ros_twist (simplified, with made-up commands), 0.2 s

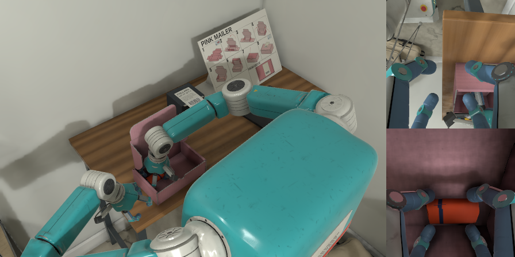R 465 22 819, 19 0 -98, 71 69 14, 56, tips 0 -33 122, 34 0 122, 0 36 123, -38 0 122. L 366 164 893, -2 -47 -88, 72 60 -34, 50, tips 0 32 123, 32 0 123, 0 -31 123, -32 0 123. Base. Camera -217 481 1841, 52 -49 -70, -69 -72 -1

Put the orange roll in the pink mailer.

right_twist: {linear: {x: 0.000, y: 0.000, z: 0.000}, angular: {x: 0.00, y: 0.00, z: 0.00}}
right_gripper: {position: 0.068}
right_thumb: {thumb_x: 0.000, thumb_y: -0.014, thumb_z: 0.004}
right_index: {index_x: 0.016, index_y: 0.000, index_z: 0.005}
right_middle: {middle_x: 0.000, middle_y: -0.004, middle_z: 0.005}
right_ring: {ring_x: 0.010, ring_y: 0.000, ring_z: 0.005}
left_twist: {linear: {x: 0.000, y: 0.000, z: 0.000}, angular: {x: 0.00, y: 0.00, z: 0.00}}
left_gripper: {position: 0.050}
left_thumb: {thumb_x: 0.000, thumb_y: 0.000, thumb_z: 0.000}
left_index: {index_x: 0.000, index_y: 0.000, index_z: 0.000}
left_middle: {middle_x: 0.000, middle_y: 0.000, middle_z: 0.000}
left_ring: {ring_x: 0.000, ring_y: 0.000, ring_z: 0.000}
cmd_vel: {linear: {x: 0.000, y: 0.000}, angular: {z: 0.00}}
